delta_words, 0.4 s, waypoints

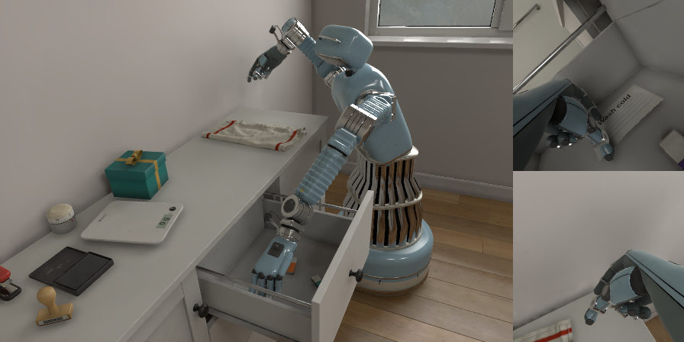R -45 419 1573, -49 65 -58, -49 34 80, 14, tips 17 62 127, 16 116 128, 7 70 82, -9 63 71, -21 61 63. L -38 789 754, -1 100 -2, 56 2 83, 27, tips 17 -53 128, 16 -123 126, 7 -69 81, -9 -63 72, -20 -61 62. Camera 806, -4 48 88, 100 7 0

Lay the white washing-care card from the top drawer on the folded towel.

R near 1 tipaway 0 close 2t499501500i500500500m500499500r500500500l501499500 L right 3 down 6 away 2 tipaway 1 tipright 1 close 19t499494500i500508501m500501495r500500495l500500495
